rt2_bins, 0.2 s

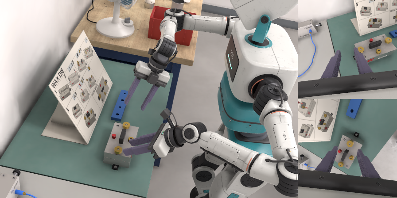R 484 82 175, 33 20 -92, -93 -8 -35, 60. L 486 314 174, 72 -26 -64, -34 -94 -1, 40. Base. Camera 513 1241 1150, -5 -77 -63, -99 -3 13

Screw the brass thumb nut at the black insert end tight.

0 122 124 141 136 107 145 136 128 128 128 128 128 128 175 128 128 128
